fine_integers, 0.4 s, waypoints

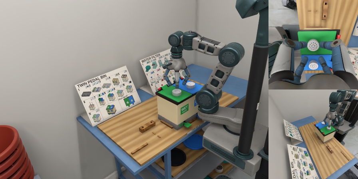R 397 118 299, 1 0 -100, 70 -71 0, 60, tips 0 -39 157, 39 0 157, 0 40 157, -39 0 157. Base. Camera -431 1003 926, 72 -50 -48, -61 -79 -10
39703,11838,29925,29048,11943,115,5992,0,-3928,15719,3903,0,15718,0,3964,15712,-3926,0,15715,0,0,0

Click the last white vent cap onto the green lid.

39733,11879,35386,29052,11952,58,6009,0,-3874,15731,3847,0,15708,0,3893,15701,-3902,0,15707,-3,-1,1
